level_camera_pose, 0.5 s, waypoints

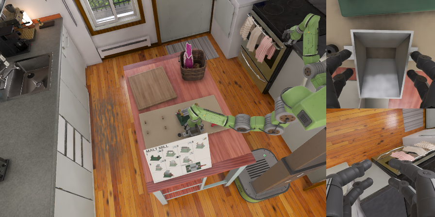R 824 1067 1229, -8 90 43, 0 -43 90, 27, tips 18 -21 146, 18 21 147, -18 21 146, -18 -22 147. L 97 1365 672, 0 100 0, 96 0 27, 99, tips 18 58 146, 18 -57 147, -18 -57 147, -18 57 147. Base. Camera 1439, -8 84 53, 100 10 0
R706767557492590543500457590027t500500500i500500500m500500500r500500500 L524841418500600500596500527099t500500500i500500500m500500500r500500500 B500500500

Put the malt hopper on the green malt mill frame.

L524842418500600500596500528086t500492500i500505500m500505500r500496500
